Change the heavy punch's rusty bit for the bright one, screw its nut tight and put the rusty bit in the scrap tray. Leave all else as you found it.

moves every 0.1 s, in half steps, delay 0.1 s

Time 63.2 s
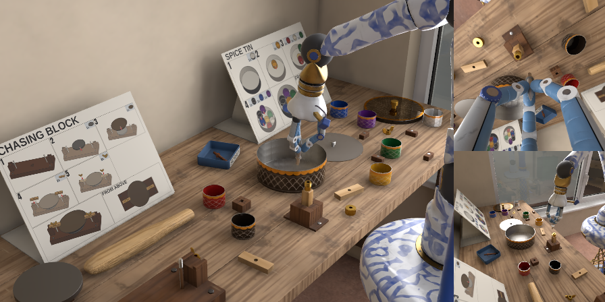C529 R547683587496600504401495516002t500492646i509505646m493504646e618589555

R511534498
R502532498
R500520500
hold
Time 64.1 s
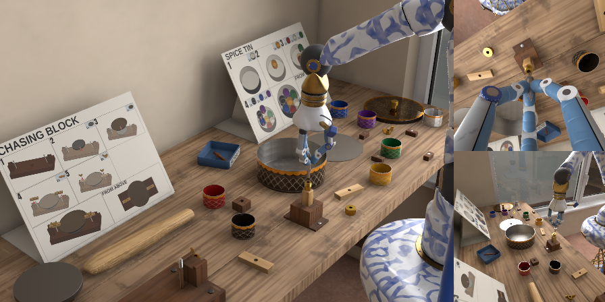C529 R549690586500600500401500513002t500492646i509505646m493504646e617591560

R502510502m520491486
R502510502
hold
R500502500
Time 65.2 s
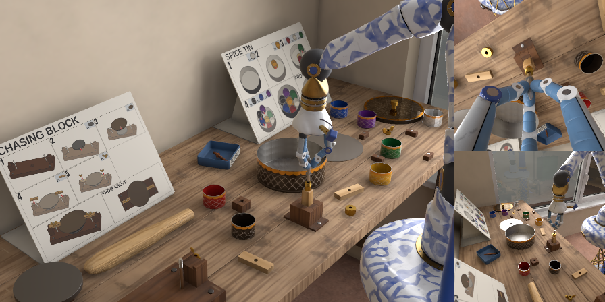C529 R549693587500600500401500513002t500492646i509505646m493504646e617593561

R500512498
R500512498
R500512500500498500500
R500510500
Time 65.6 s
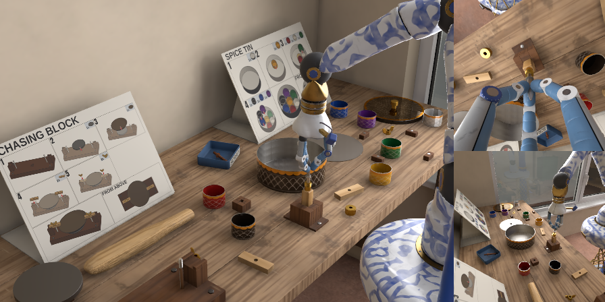C529 R549695587500600500401500513002t500492646i509505646m493504646e616593562

R500510500
R500510500
R500512500
R500512500
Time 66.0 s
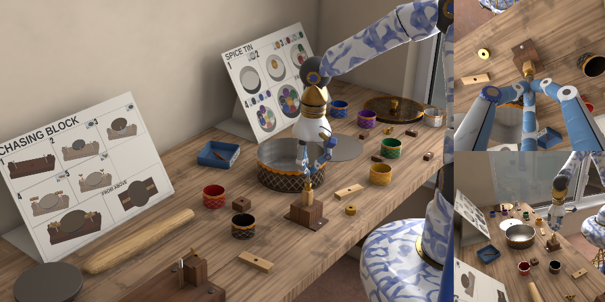C529 R549698587500600500401500513002t500492646i509505646m493504646e616594563

R500508500
R500500500
hold
hold
hold
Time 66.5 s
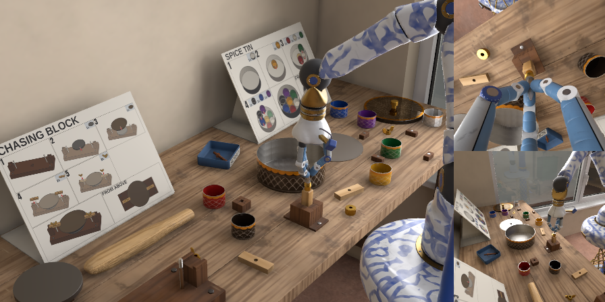C529 R549698587500600500401500513002t500492646i509505646m493504646e615594564

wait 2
Rt500512493i484490489m517492489
R502500500t500505497i493495496m507496496
Rt500499500i500501500m499500500
R500500500t500499500i501501500m499501500
Rt500499500i501501500m499501500
Rt500498500i502501500m499501500
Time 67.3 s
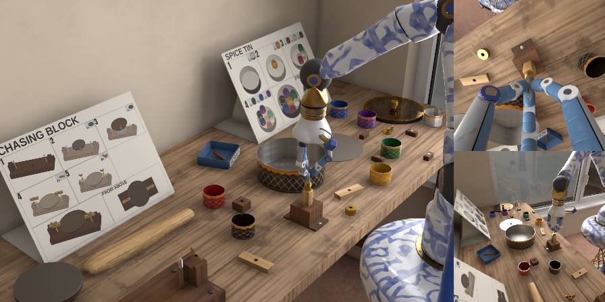C529 R549698587500600500401500513006t500490646i511506647m491505647e616594564

Rt500496500i504502500m496502500
Rt500489500i509505500m490506500
Rt500485500i513507500m486508500
Rt500486500i511506500m487507500
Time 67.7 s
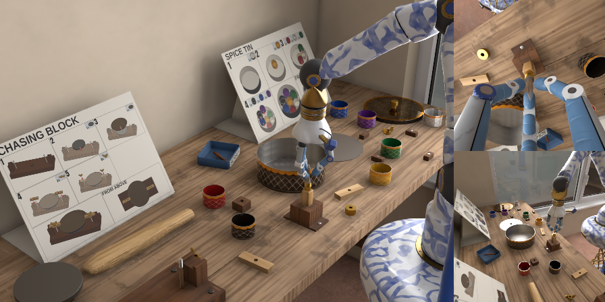C529 R549698587500600500401500513019t500482646i517509646m486508646e616594564

hold
hold
Ri501501500m498501500
hold
hold
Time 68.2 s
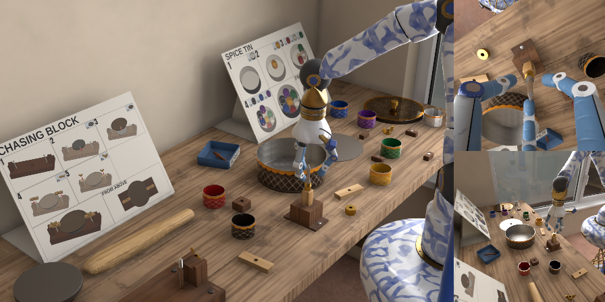C529 R549698587500600500401500513042t500471646i525514646m475514647e616594564

hold
R500496500
R500478500
R502454500
R516440503508496503500
R535442506515488509500
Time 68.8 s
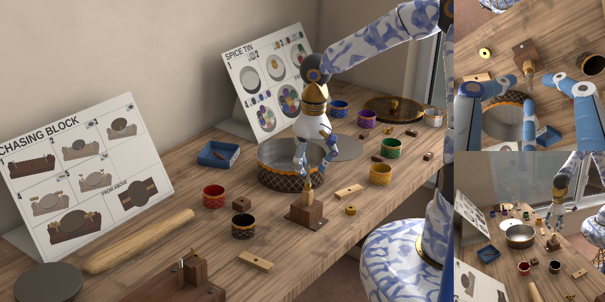C529 R550694587500600500401500513042t500471646i525514646m475514647e617592561

R558476508524478512500
R573520511532472516500e545468406
R578552507527472509500
R575568503516476499500
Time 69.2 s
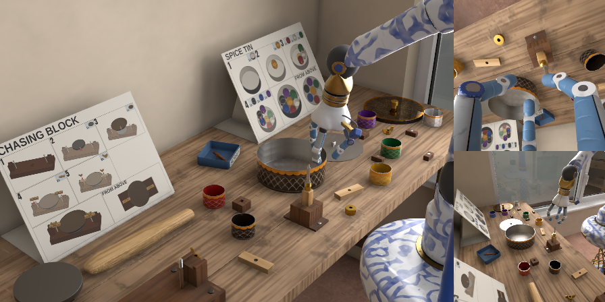C529 R562691589488598518401489495042t500471646i525515646m475514647e627584540

R565576501507480493500
R559580498503482492500
R551570499503486492500
R543556499503488492500
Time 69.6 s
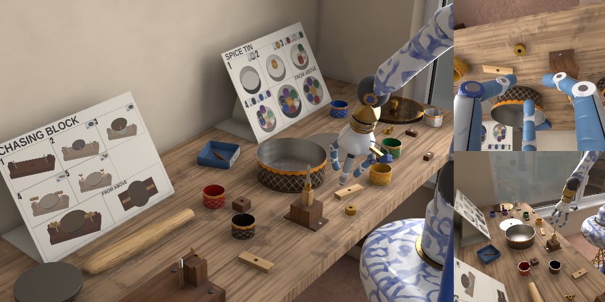C529 R574705590488597521402492480042t500471646i525515646m475514647e627585543

R529536499501492494500
R513514498
hold
hold
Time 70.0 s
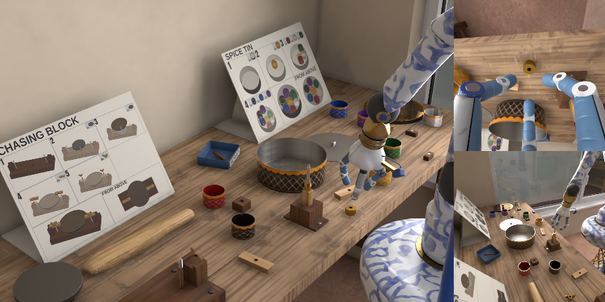C529 R581713589490597522403495474042t500471646i525515646m475514647e625586547

hold
hold
R497518508491488494500
R493536517480474486500
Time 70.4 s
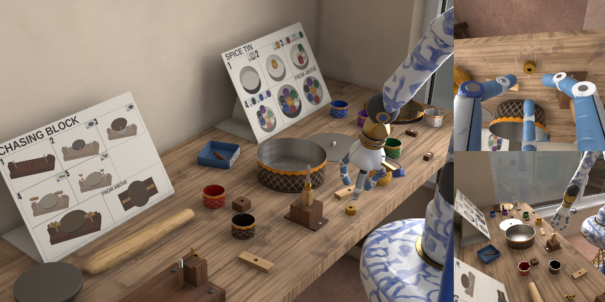C529 R580714590491598519404497471042t500471646i525515646m475514647e627588551

R492546523474468483500
R493546517476470484500
R494544509484480489500
R497540506493490495500e498542548
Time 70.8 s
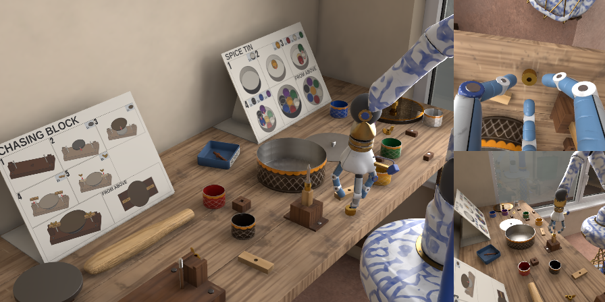C529 R579724593499600501412500453042t500471646i525515646m475514647e631602571

R500538502498496498500e494530534
R500534500500498500500e490520523
R498522500
hold
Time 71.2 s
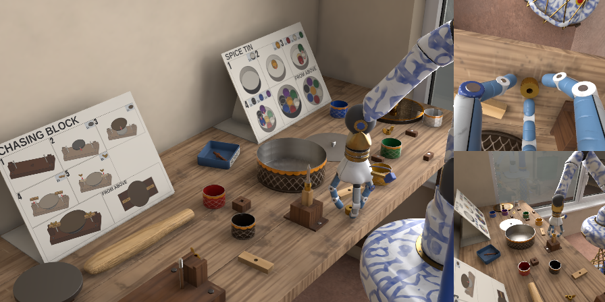C529 R579731593500600500413500451042t500471646i525515646m475514647e630606576

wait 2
Rt500502500i498499500m502499500
Rt500504500i496498500m504498500
R500498500t500504500m504498500
Rt500504500i496498500m504498500
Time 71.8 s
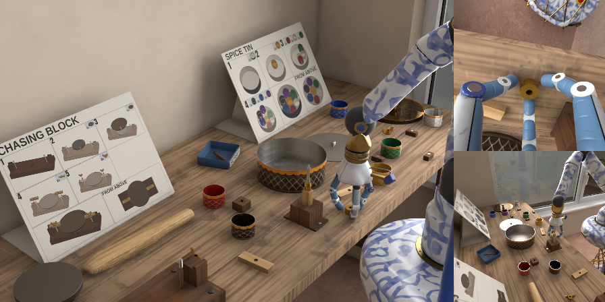C529 R579731593500600500413500451036t500474646i522513646m478513647e629607577

Rt500504500i496498500m504498500
Rt500504500i496498500m504498500
Rt500504500i496498500m504498500
Rt500504500i496498500m504498500
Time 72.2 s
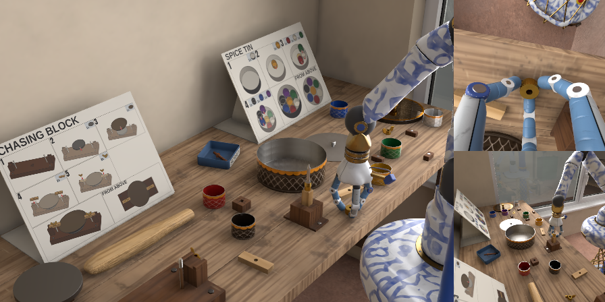C529 R579731593500600500413500451027t500479646i519511646m481511647e629607577

Rt500504500i496498500m504498500
Rt500501500i499499500m501499500
Rt500505498i494496497m507496497
Rt500510495i487492493m513492493
Rt500513493i484491490m517490490
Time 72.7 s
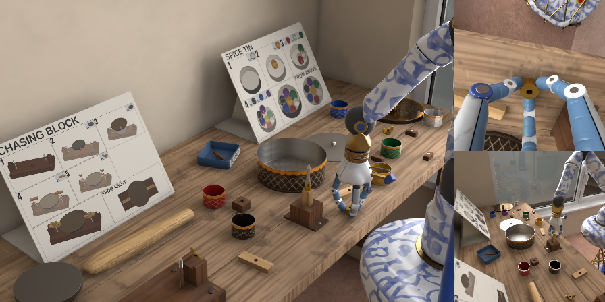C529 R579731593500600500413500451022t500481646i516509646m484509647e630607577

Rt500512494i484491491
hold
Ri485491492
hold
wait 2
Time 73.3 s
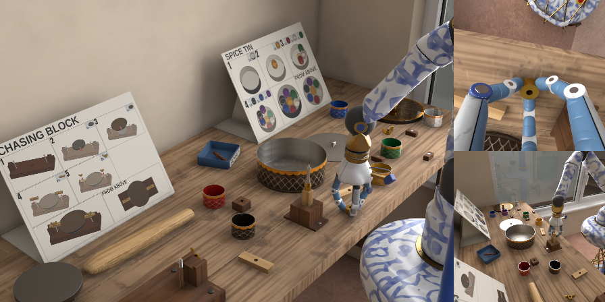C529 R579731593500600500413500451021t500482646i516509646m484509646e629607577

hold
R500468500
R500436500500498500500
R492412497504488501500
R483400495508474501500
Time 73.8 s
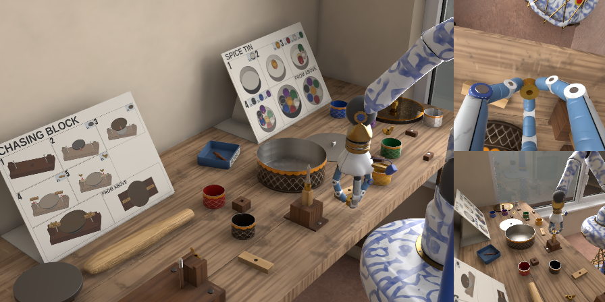C529 R578719593500600502415501448021t500482646i516509646m484509646e632600569

R469394491516454503500e520454430
R457394489522434504500e524464433
R451398488524426504500e530474442
R452402486522424504500e537490462
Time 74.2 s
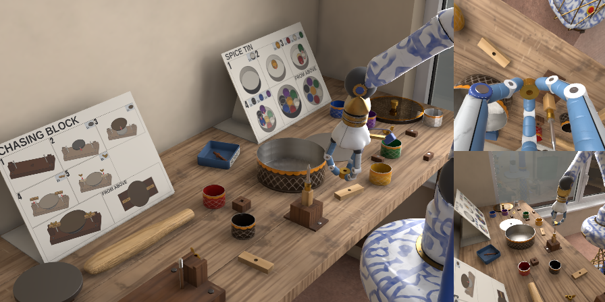C529 R570698591494599514443508418021t500482646i516509646m484509646e637592555

R447418487513420498500e534512504
R443442490501418492500
R437464491491414484500
R439480490485416479500
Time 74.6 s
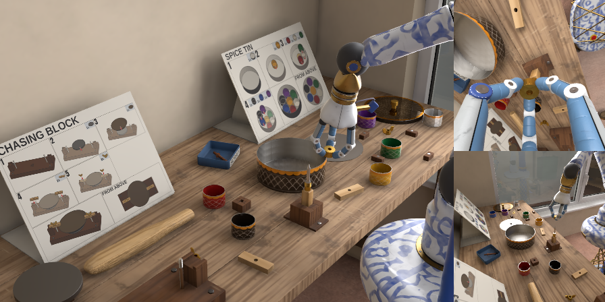C529 R558684588490599511500511401021t500482646i516509646m484509646e639597562

R447492491485426479500
R459500493489442484500
R475516494493466491500
R489528496
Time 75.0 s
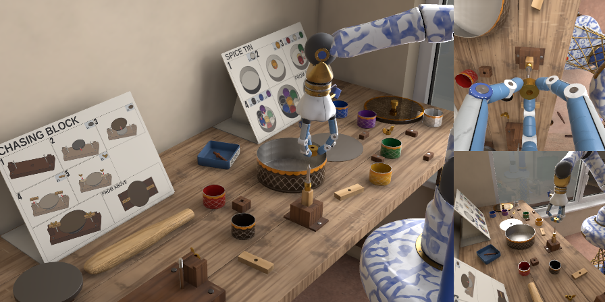C529 R550684586500600500542500409021t500482646i516509646m484509646e628605575

R498522500
R500506500500500502500
hold
hold
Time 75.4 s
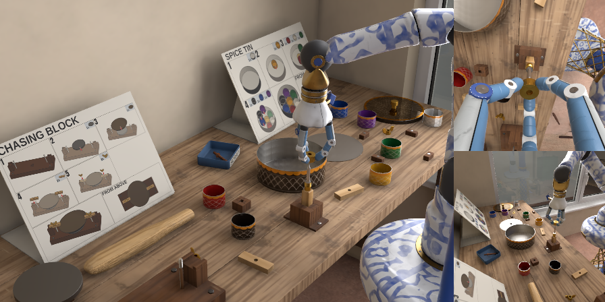C529 R549687586500600500543500410021t500482646i516509646m484509646e628606576

R500512500
R500524500
R500532500
R500532500
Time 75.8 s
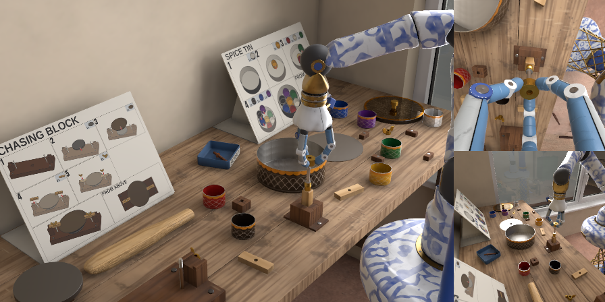C529 R549692586500600500543500410021t500482646i516509646m484509646e627607578

R500534500
R500536500
R500534500
R500530500
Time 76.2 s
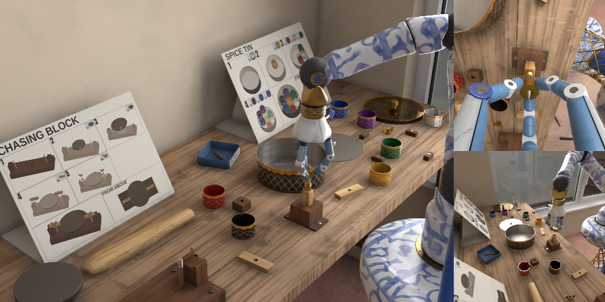C529 R549699586500600500543500410021t500482646i516509646m484509646e626609580

R500518500
hold
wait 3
R500502500
R500506500e501508506
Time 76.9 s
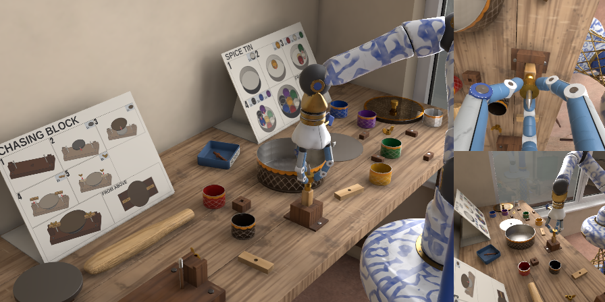C529 R549701586500600500543500410021t500482646i516509646m484509646e625610580

R500510500
R500512500
R500512498
R500510500
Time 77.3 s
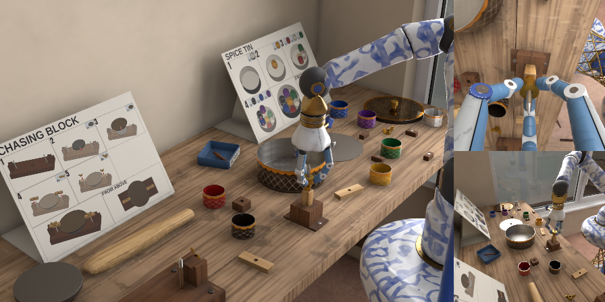C529 R549704586500600500543500410021t500482646i516509646m484509646e625611582

R500498500
Ri485493492m515492492
hold
hold
